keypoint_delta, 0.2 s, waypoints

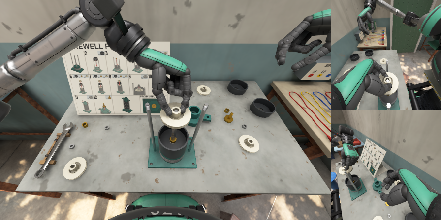R 292 160 276, -44 84 -31, -58 0 82, 16, tips 15 31 124, 24 62 125, 7 62 126, -10 40 66, -22 40 59. L 24 222 184, 14 84 -53, -96 -1 -27, 8, tips 15 -30 124, 15 -61 125, 6 -45 63, -10 -43 56, -22 -41 51. Base. Head 0 45. Camera 474, 0 78 63, 100 0 0

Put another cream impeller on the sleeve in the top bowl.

R500500500497500504502500496t500500500i500500500m500500500r500500500l500500500 L500530500507500502493500498t500491498i502509498m500500500r500500500l501501501 B500500500 E500500
